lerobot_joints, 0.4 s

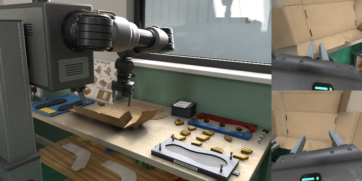R joints 85 2 -104 90 -66 -10 158, 489 34 933, 8 17 -98, 34 -93 -13, 80. L joints 78 53 -109 129 -48 -26 134, 397 236 911, 18 -31 -93, -35 -91 23, 17. Torso joints 829. Base. Camera -444 -859 1346, 73 63 -26, 65 -76 1
{"right_j1.pos": 84.6, "right_j2.pos": 1.7, "right_j3.pos": -103.5, "right_j4.pos": 90.1, "right_j5.pos": -66.2, "right_j6.pos": -9.7, "right_j7.pos": 157.5, "right_grip.pos": 72, "left_j1.pos": 78.0, "left_j2.pos": 53.2, "left_j3.pos": -109.1, "left_j4.pos": 128.5, "left_j5.pos": -48.4, "left_j6.pos": -26.4, "left_j7.pos": 133.7, "left_grip.pos": 15, "t1.pos": 829.4, "forward.pos": 0.0, "left.pos": 0.0, "turn_left.pos": 0.0}

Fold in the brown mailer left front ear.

{"right_j1.pos": 78.1, "right_j2.pos": -9.9, "right_j3.pos": -112.6, "right_j4.pos": 72.8, "right_j5.pos": -62.3, "right_j6.pos": -11.8, "right_j7.pos": 147.4, "right_grip.pos": 81, "left_j1.pos": 64.5, "left_j2.pos": 72.3, "left_j3.pos": -109.8, "left_j4.pos": 129.1, "left_j5.pos": -27.0, "left_j6.pos": -20.0, "left_j7.pos": 98.7, "left_grip.pos": 0, "t1.pos": 829.3, "forward.pos": -0.1, "left.pos": 0.0, "turn_left.pos": 0.0}
